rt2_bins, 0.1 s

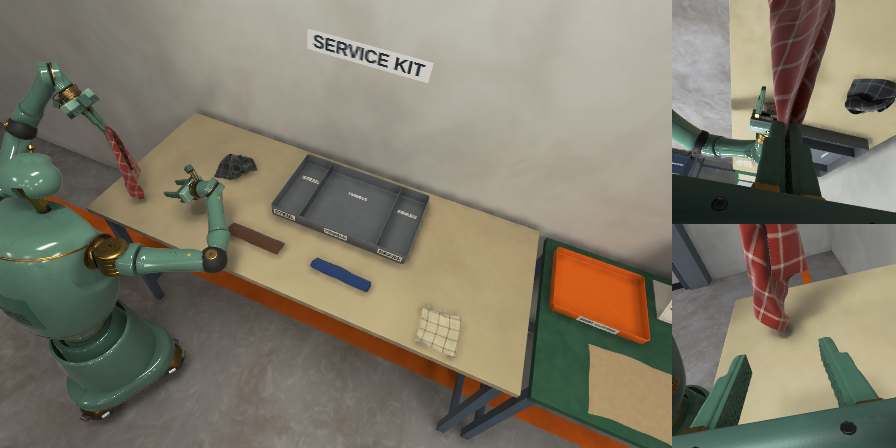R 499 -190 141, 0 93 -37, 100 -1 -1, 60. L 501 38 363, 1 -57 -82, 100 0 1, 2. Base. Camera -287 -1095 1287, 60 17 -78, 35 -93 7

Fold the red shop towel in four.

0 128 128 128 128 128 128 116 128 128 128 128 128 128 255 128 128 128
